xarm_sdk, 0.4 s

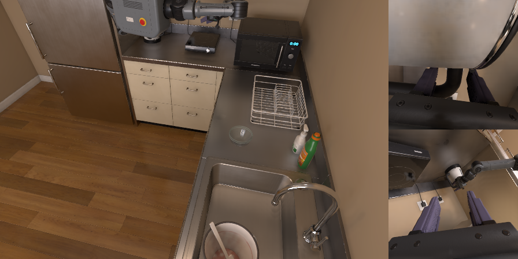R 464 -229 1268, 22 83 -52, -86 42 31, 51. L 730 361 1105, 95 31 0, 0 0 100, 54. Base. Camera -1284 -948 1917, 66 30 -69, 42 -91 1
right.set_servo_cartesian([464.1, -229.4, 1268.1, 149.4, 53.1, -141.4])
right.set_gripper_position(461)
left.set_servo_cartesian([729.9, 360.6, 1104.6, 89.8, 0.0, 108.1])
left.set_gripper_position(484)
base.move(0.0, 0.0, 0.0)

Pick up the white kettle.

right.set_gripper_position(466)
left.set_servo_cartesian([729.8, 360.7, 1104.6, 89.9, 0.0, 108.1])
left.set_gripper_position(0)
